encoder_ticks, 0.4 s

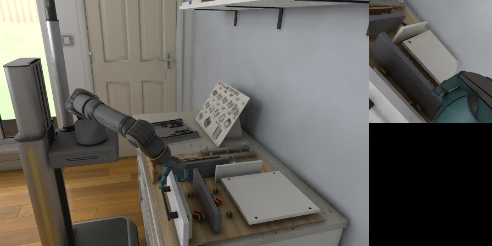R joints 94 65 58 52 -20 62 -61, 352 -493 144, 0 0 -100, 100 0 0, 58, tips 13 -10 103, 13 85 105, 5 36 65. Torso joints 496. Base. Camera 197 -1162 627, 24 90 -37, 97 -25 2
3115,2793,2712,2641,1826,2750,1355,58,13,-10,103,13,85,105,5,36,65,496,0,0,2048

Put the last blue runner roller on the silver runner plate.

3112,2796,2712,2635,1825,2753,1353,59,13,-10,104,13,89,104,5,37,62,496,-2,-9,2047
